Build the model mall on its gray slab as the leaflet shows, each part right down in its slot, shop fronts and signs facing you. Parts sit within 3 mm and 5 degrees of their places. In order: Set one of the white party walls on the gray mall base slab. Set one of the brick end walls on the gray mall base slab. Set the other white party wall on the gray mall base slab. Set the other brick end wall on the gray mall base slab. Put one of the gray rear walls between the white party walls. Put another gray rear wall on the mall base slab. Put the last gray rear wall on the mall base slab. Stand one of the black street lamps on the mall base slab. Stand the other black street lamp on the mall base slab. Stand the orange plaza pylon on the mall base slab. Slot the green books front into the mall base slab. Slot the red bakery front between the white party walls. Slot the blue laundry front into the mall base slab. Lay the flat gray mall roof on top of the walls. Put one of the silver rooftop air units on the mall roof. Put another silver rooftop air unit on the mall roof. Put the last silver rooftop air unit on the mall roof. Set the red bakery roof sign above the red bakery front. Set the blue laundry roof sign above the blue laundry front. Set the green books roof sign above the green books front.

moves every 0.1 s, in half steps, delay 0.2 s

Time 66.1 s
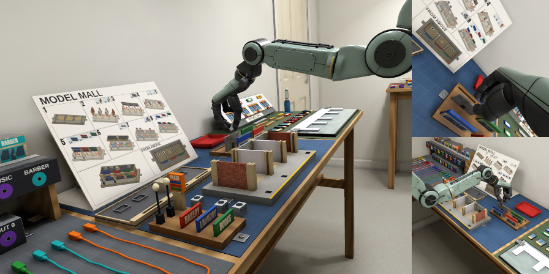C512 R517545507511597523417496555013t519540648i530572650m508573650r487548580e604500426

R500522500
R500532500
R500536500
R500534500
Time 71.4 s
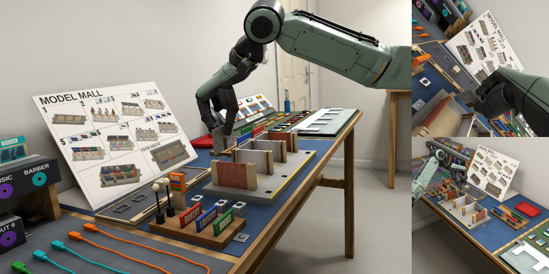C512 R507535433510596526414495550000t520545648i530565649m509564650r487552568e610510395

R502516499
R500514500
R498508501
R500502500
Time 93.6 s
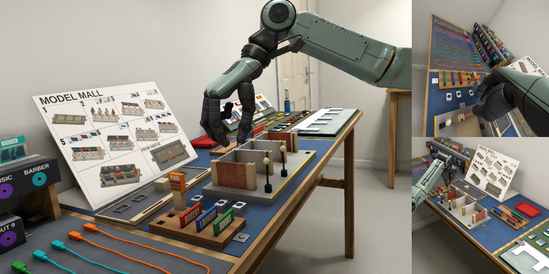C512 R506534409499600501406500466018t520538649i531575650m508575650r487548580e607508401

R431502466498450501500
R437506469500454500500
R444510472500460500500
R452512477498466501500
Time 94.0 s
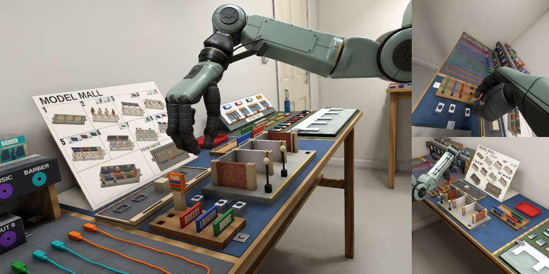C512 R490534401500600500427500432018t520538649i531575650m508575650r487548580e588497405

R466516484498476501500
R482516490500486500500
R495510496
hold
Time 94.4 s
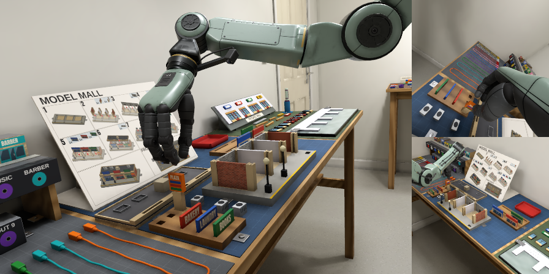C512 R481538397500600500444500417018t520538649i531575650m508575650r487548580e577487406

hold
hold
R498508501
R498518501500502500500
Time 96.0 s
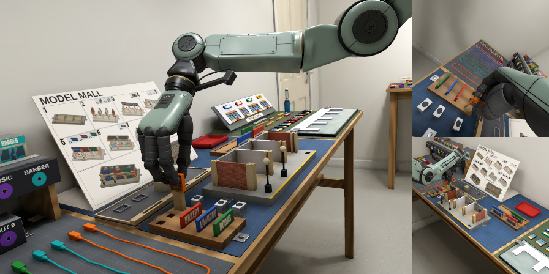C512 R481547397500600500444500417011t520542649i531571650m508571650r487548580e577488406

Rt499500500i500495500m500495500
Rt500504498i499499499m500499499
Rt501510496i499498498m500498498r500500497
Rt502516495i499497498m500497497r500500496
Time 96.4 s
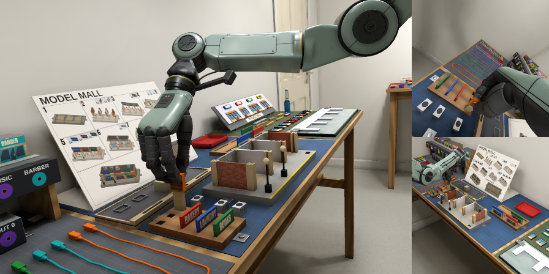C512 R481547397500600500444500417007t519542649i531568650m508568650r487548580e577487406

Ri499495498m499495497
Rt501512496i499494498r500500496
hold
Rm500494498r500500497
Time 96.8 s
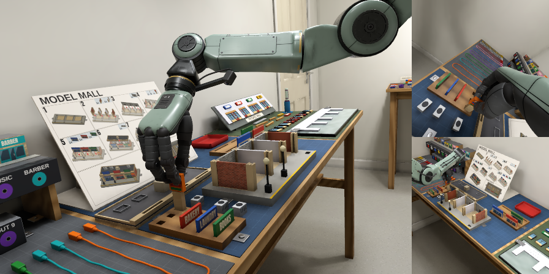C512 R481547397500600500444500417005t520545648i531569650m508570649r487549575e577488406

Rr500501497
hold
R500496500r500501497
R500480500
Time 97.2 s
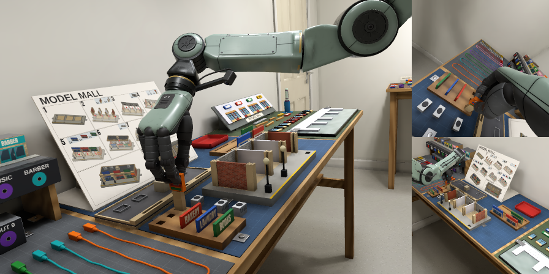C512 R481547397500600500444500417006t520545648i531569650m508569650r487550571e577488406

R501460502500502500500r500501497
R510444508500506500500
R523438516500510500500
R538444530500518500500r499501499
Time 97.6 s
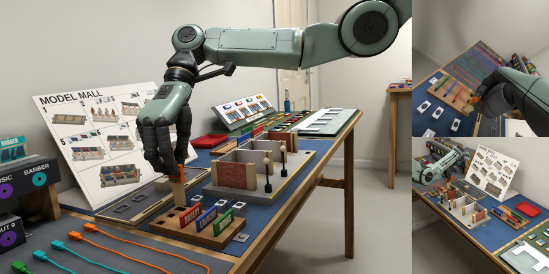C512 R481539397500600500443500418005t520545648i531569650m508569650r487550568e578489406

R550454541500526500500
R560458549499530498500
R569458555499534498500
R575464561499538498500
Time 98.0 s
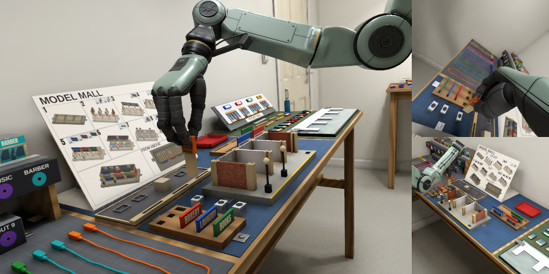C512 R492527406499600500429499429005t520545648i531569650m508569650r486551567e588497407

R578474562499538498500
R579482563499540498500
R581492567499540498500
R581498567502540499500
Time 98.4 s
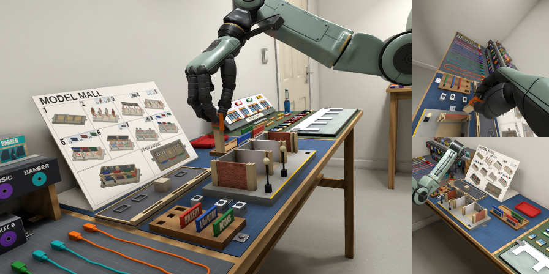C512 R508521419499600499412498453005t520545648i531569650m508569650r486551567e603505408

R581500567502542499500
R581500567499542498500
R581502567499542498500
R581504567501540497500
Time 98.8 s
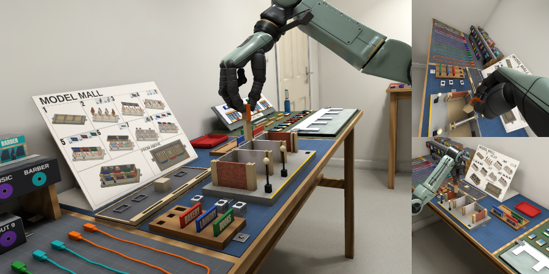C512 R526520434498600499402498483005t520545648i531569650m508569650r486551567e618511407

R581506567502540499500
R581508567502542499500
R581510567501542497500
R577518564501540497500
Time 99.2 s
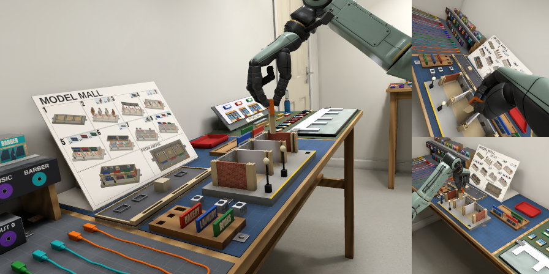C512 R544521448497600500401497514005t520545648i531569650m508569650r486551567e630514404

R573528562502538499500
R569544555502534499500
R564558551502532499500
R550560541502526499500
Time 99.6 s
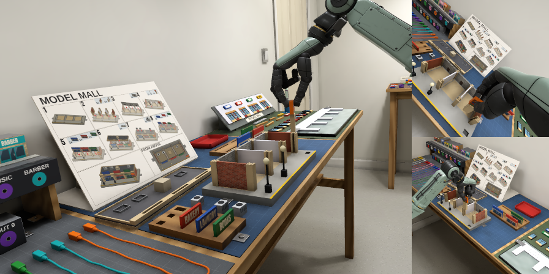C512 R562528463498600500410498544005t520545648i531569650m508569650r486551567e639516398

R537552531502520499500t502511497m499494497
R522536519502512499500
R510520508
R502510503
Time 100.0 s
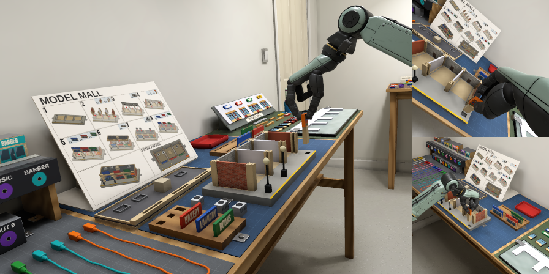C512 R569537468498600501416498554006t520545648i531569650m508569649r486551567e644516393

hold
hold
R501506497500498500500
R502512496499494498500
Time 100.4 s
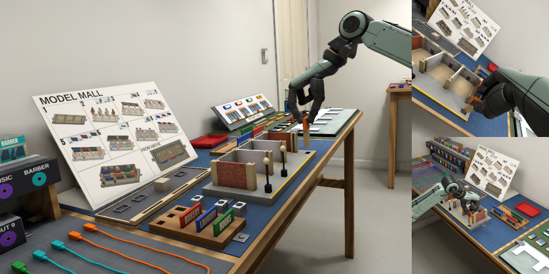C512 R569539469498600501416498555006t520545648i531569650m508569649r486551567e645517392

R502516499
R501516502
R500512500
hold
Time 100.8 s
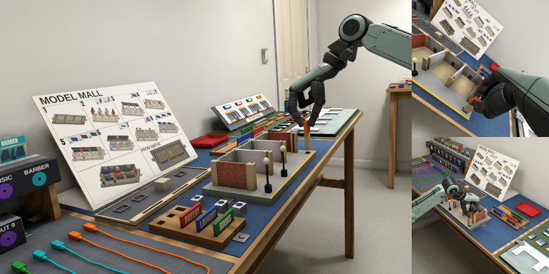C512 R569542468499600501415499552006t520545648i531569650m508569649r486551567e645517392

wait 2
R500500500
R500504500
R500508500
R500510500
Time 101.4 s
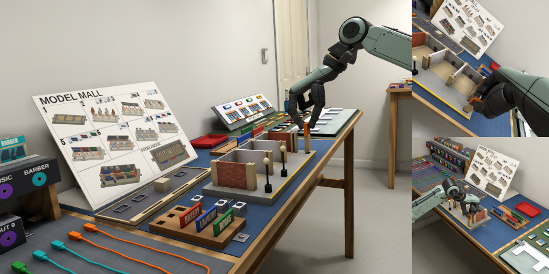C512 R569542468499600501415498552006t520545648i531569650m508569649r486551567e645517391

R500510500
R500510500
R500510500501500502500t501511497
R500510500
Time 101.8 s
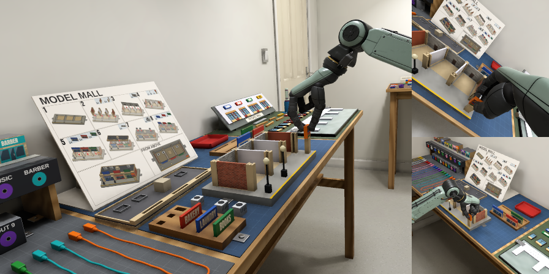C512 R569545468499600501415499552006t520545648i531569650m508569649r486551567e646517391

hold
hold
hold
Rt500505498i499497499m500497499
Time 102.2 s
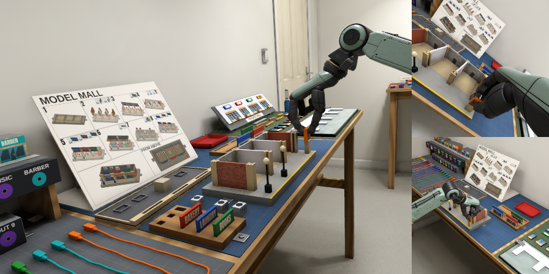C512 R569546468498600501415498552006t520545649i531569650m508569649r486551567e646517390

Rt500499500i500499500m500499500
Ri500501500m500501500
hold
Rt500500499i500502500m500502500
Rt500499500
Rt500496500i500504500m500504500
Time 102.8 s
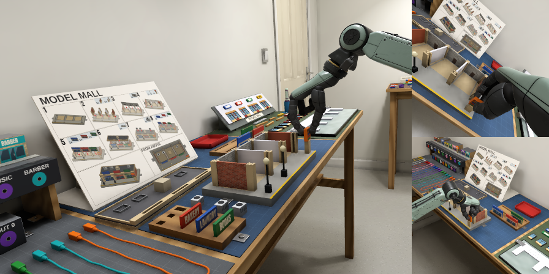C512 R569546468498600501415498552009t520543649i531571650m508571650r486551567e646517390

hold
Rt500496500i500502500m500502500r500498505
Rr501497507
R500490500r501498509
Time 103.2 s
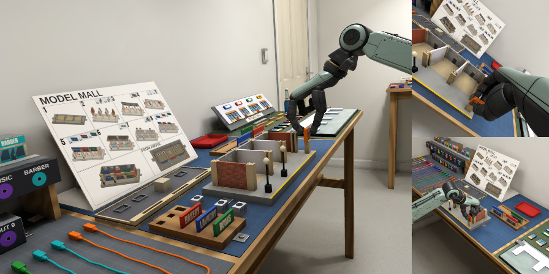C512 R569546468498600501415498552017t519539649i531575650m508574650r486551568e646517390

R498472501r501499507
R493458512502500499500t500501500r500500506
R484456527503500498500t500504499i500499499m500499499r500500502
R472464549505502497500t500501500i500499500m500499500r500500501
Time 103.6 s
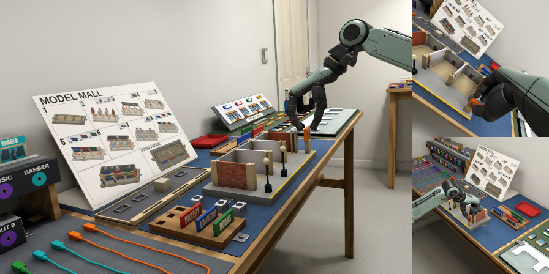C512 R569541469498600502415498552017t519538649i531574650m508574650r487548578e645517392

R459478572507502496500t500501500
R451490582508502495500t501505499i500498500m500498500r500500499
R448496586509502496500t501511497i499495499m500495498r500500496
R449498588511502495500t500499500i500501500m501500500r500500501
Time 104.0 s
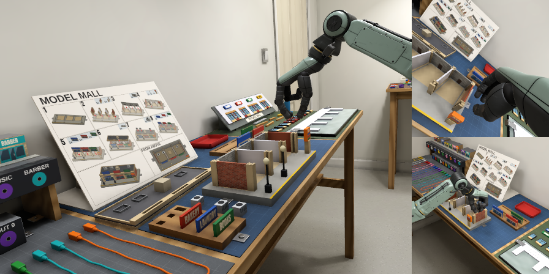C512 R561536484502600506415498553013t520541648i531573650m508573649r487548579e635515406

R449502588511502495500t499500500i500499500m500499500r500500501
R448506586512502497500t499494502i501501501m500502501r500500503
R448510589512500497500m500501501
R449514588511500495500t500497501
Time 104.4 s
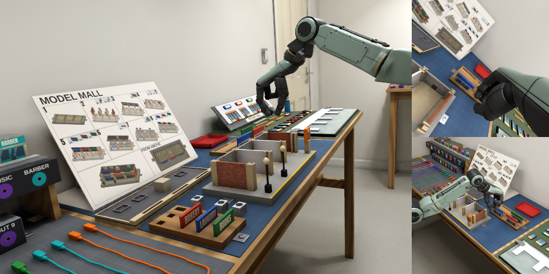C512 R549536503506599513416497554009t519543648i531572650m508571649r487548579e623509420

R449516588511502495500
R453520583511502498500
R457524573511502498500
R468524557509502499500
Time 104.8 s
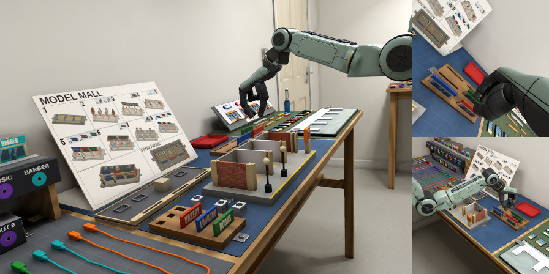C512 R538540523510598520416497555013t519540649i531572650m508572650r487548580e613501433

R478522533507500500500
R491518515
hold
R500502500
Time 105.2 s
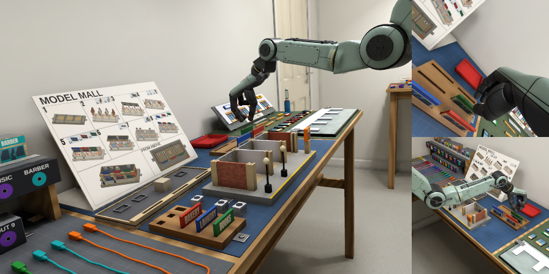C512 R533544532511597523417496555013t519540649i531572650m508572650r487548580e608496438

hold
hold
R502512499
R502522499
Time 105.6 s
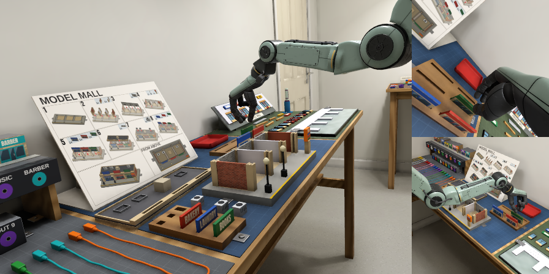C512 R533545532511596524417495555013t519540649i531572650m508572650r487548580e608496438

R502532499
R503536501
R502536499
R500528500
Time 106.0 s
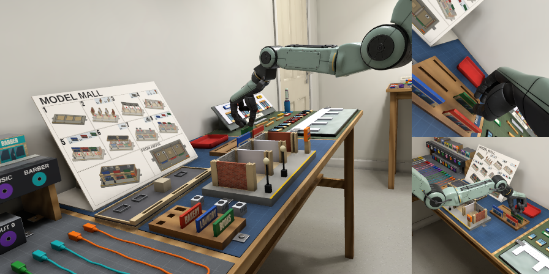C512 R534551532511596524417496555013t519540649i531572650m508572650r487548580e609496438

R500514500
hold
hold
Rt500502500i500498500m500498500
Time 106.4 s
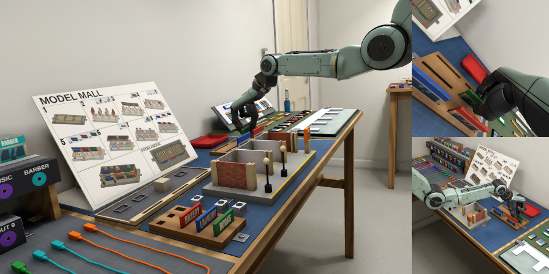C512 R534555532511596524417495555013t519540649i531572650m508572650r487548580e609496438

Rt500505500i500494500m500495500
Rt500505500m500495500
Rt500505500i500494500m500495500
Rt500505500i500494500m500494500
Rt500501500i499498500m500497500
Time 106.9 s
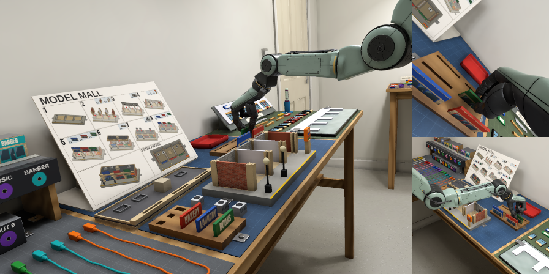C512 R534555532511596524417495555003t519545649i531566651m508567650r487548580e609496438

Rt501506498i499497498m500498498r500500499
R500502500t501511496i498496497m499497497r500500496
Rt502515495i499494497m499496497
Rt501513496r500500496
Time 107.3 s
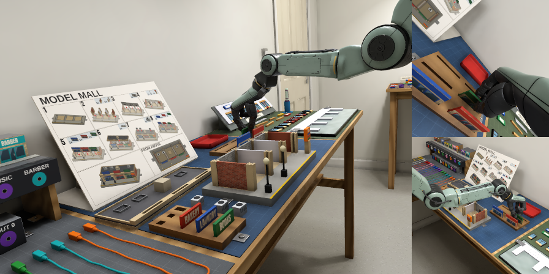C512 R534555532511596524417495555001t519546649i531565650m508566650r487548579e609496438

Ri498492498m500494498r500500497
Rr500500497
Rm500494497r500500497
R500496500r500501497
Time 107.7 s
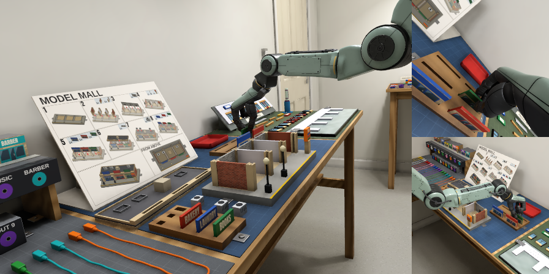C512 R534555532511596524417495555000t519546649i531565650m508566650r487548574e609496438

R500480500
R501460497i499493497r500501497
R504442488
R508432476
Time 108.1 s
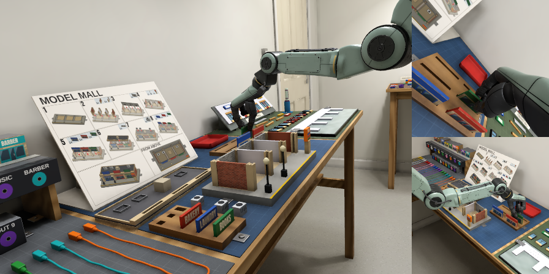C512 R534550532510596524417495555000t519546649i530565650m509566650r487550570e609497437

R513432454r500501498
R517440434
R523454418500500500500
R527464409
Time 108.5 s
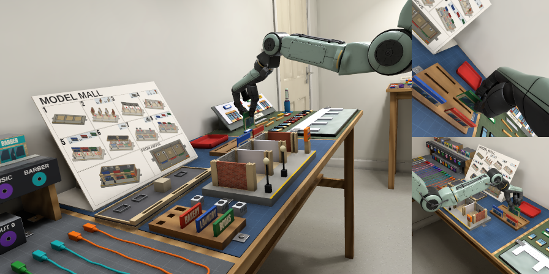C512 R536536522510596525417495555000t519546649i531565650m509566650r487551568e612501431

R528474403
R528482403500498500500
R529490401
R527496399
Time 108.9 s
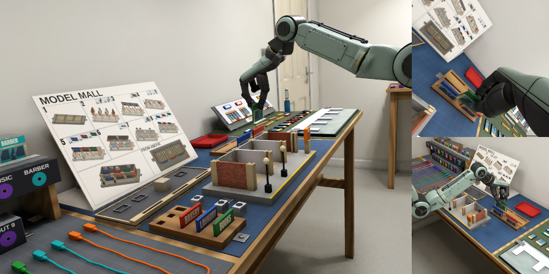C512 R543529499509596526416493554000t519546649i531565650m509566650r487551567e620509417

R527500399
R529506401498500501500
R529510401
R527512406
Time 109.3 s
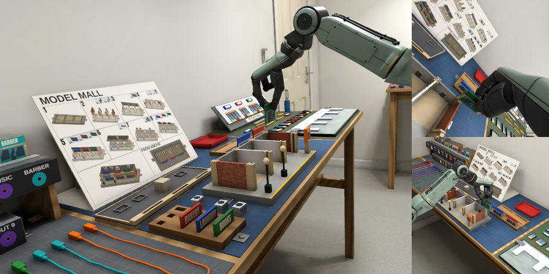C512 R548529480508596526416492554000t519546649i531565650m509566650r487551567e630514403

R522512424
R516514444
R507512470
R502510489500500500500
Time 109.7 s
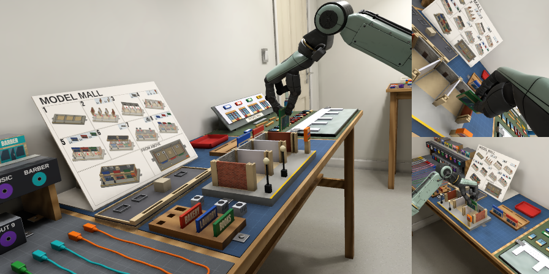C512 R554532463508596526416492554000t519546649i531565650m509566650r487551567e641516394

hold
hold
hold
R497502502496504498500
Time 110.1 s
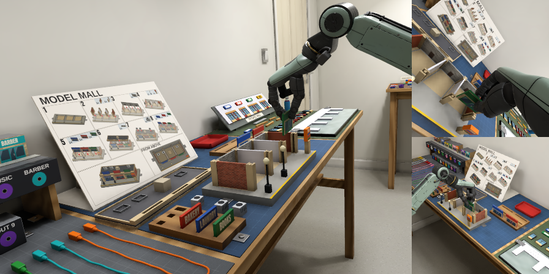C512 R554533462508596526416492554000t519546649i531565650m509566650r487551567e642516392

R495506503494510494500
R497510502
R500514500
R500514500
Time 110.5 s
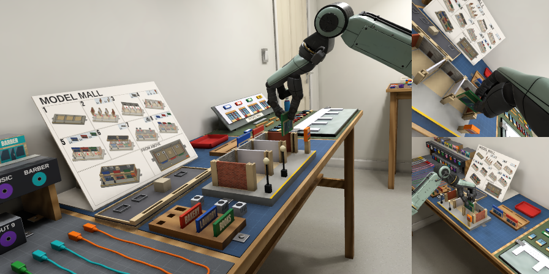C512 R553534462511597523419496558000t519546649i531565650m509566650r487551567e640516394

R502514499t502513496i499494498r499501500
R500516500
R500516500
R500510500
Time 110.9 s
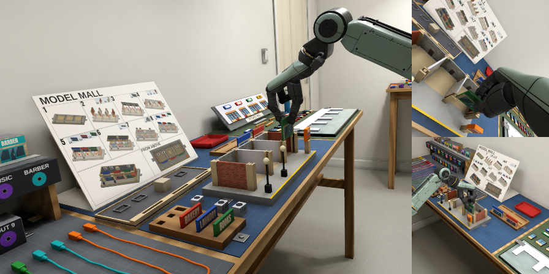C512 R553537462511597523418496558000t519546649i531565650m509566650r486551567e641516393

hold
hold
R500510500
R500526500
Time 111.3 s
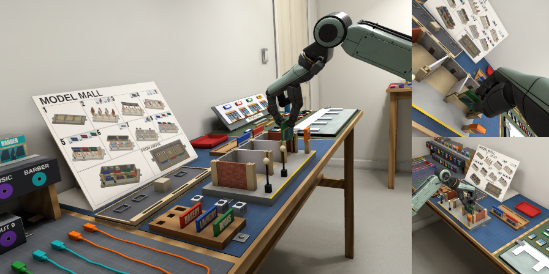C512 R553539462511597523418496558000t519546649i532565650m509566650r486552567e642516393

R500538500
R500540500
R500538500
R500534500
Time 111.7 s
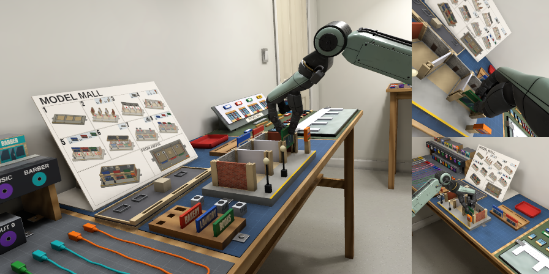C512 R553546462511597523418496558000t519546649i532565650m509566650r486552567e644517392

R500524500
R500512500t502510496i498495498m499496498
R500504500t501503499i499498499m500499499
Rt500499500i500501500m500501500
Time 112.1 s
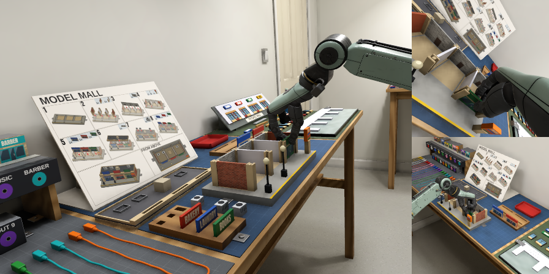C512 R553551462511597523418496558000t519546649i531565650m508566650r486552567e645517391

hold
Rt500499500i500501500m500501500
Rt500499500i500501500m500501500
Rt500497500i500503500m500503500
Rt500495500i500506500m500505500r500499503
Rt500496500m500504500r500499506
Rt500498500r500499506
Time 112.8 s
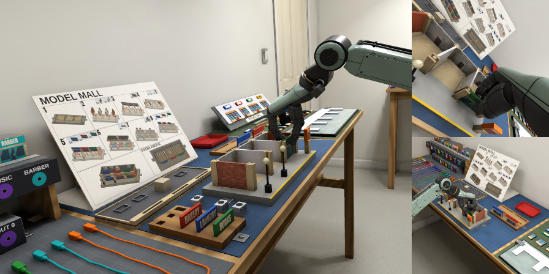C512 R553552462511597523418496558007t519542649i531568650m509569650r486552568e645517391

R500496500r501499507
R500480500r501499506
R498460501r500498505
R497446514r500499503
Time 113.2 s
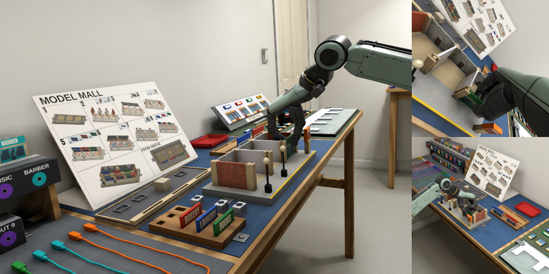C512 R553551462511597523418496558014t519540649i531572650m509572650r486550576e645517391

R495444532
R490458561
R486474585499498498500
R484488601
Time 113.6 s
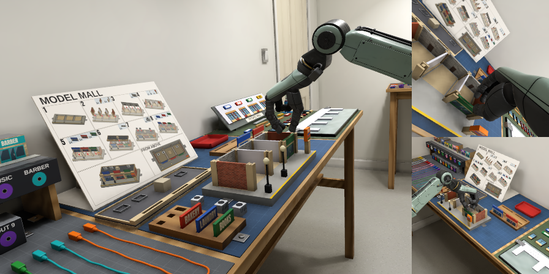C512 R552540467511597523418495558014t519539649i531572650m509572650r487548580e638516396

R483494606500498500500
R481500607
R481504607503498501500
R483508606
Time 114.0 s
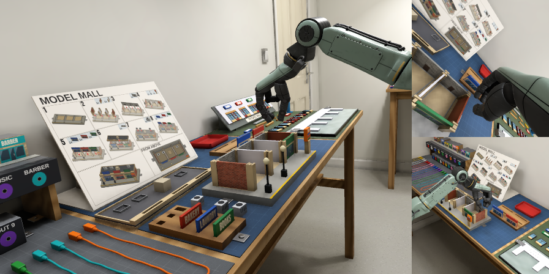C512 R549537489511597522417497556014t519539649i531572650m509572650r487549580e626513410

R482512605503498501500
R483518599
R484524589
R490526561
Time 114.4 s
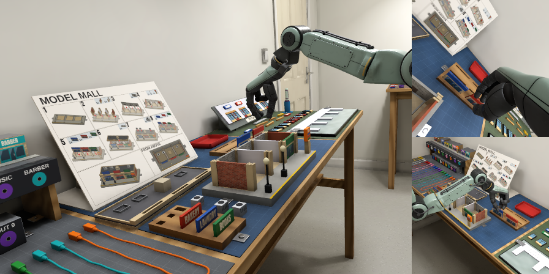C512 R544540515512597523417497555014t519539649i531573650m509573650r487549580e618506425

R494524535
R497514514
hold
R499502498501498502500
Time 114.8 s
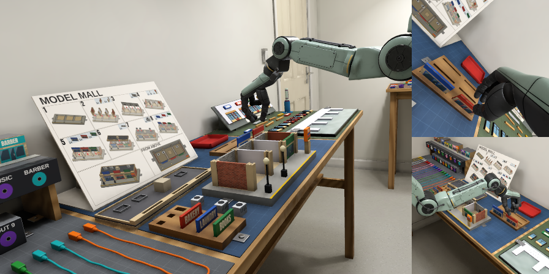C512 R543545525511597523417497555014t519539649i531573650m509573650r487549580e615502431

hold
hold
R502510499
R502520499
